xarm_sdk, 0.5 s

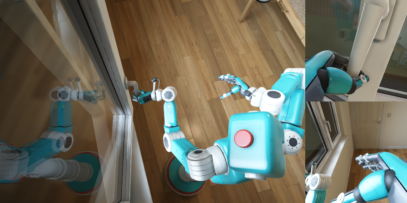R 239 17 1537, 24 79 -56, 95 -31 -3, 63, tips 10 -8 81, 14 69 82, 3 70 83, -8 70 80, -19 69 68. L 386 309 1331, 72 53 -44, 54 -84 -12, 0, tips 12 -24 82, 13 -28 75, 3 -32 76, -6 -19 45, -13 -21 51. Camera 6 324 2214, 34 -9 -94, -26 -97 0
right.set_servo_cartesian([239.4, 16.7, 1536.6, -176.8, -55.8, 69.1])
right.set_gripper_position(850)
right.move_thumb(9.8, -7.6, 81.3)
right.move_index(13.9, 69.4, 82.1)
right.move_middle(2.6, 69.8, 82.7)
right.move_ring(-8.3, 70.1, 80.3)
right.move_little(-18.6, 68.6, 67.6)
left.set_servo_cartesian([386.4, 309.2, 1331.3, -164.5, -62.5, 18.8])
left.set_gripper_position(0)
left.move_thumb(11.7, -24.3, 82.0)
left.move_index(13.3, -27.9, 75.0)
left.move_middle(2.8, -31.8, 75.9)
left.move_ring(-6.0, -19.1, 44.6)
left.move_little(-12.8, -21.4, 50.5)

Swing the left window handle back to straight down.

right.set_servo_cartesian([240.1, 15.9, 1536.5, -176.6, -55.9, 69.0])
left.set_servo_cartesian([398.5, 305.5, 1332.4, -174.2, -67.9, 27.6])
left.move_thumb(14.2, -47.4, 70.3)
left.move_index(13.3, -13.7, 61.9)
left.move_middle(4.3, -20.4, 63.8)
left.move_ring(-6.5, -25.1, 54.0)
left.move_little(-11.5, -21.7, 50.4)
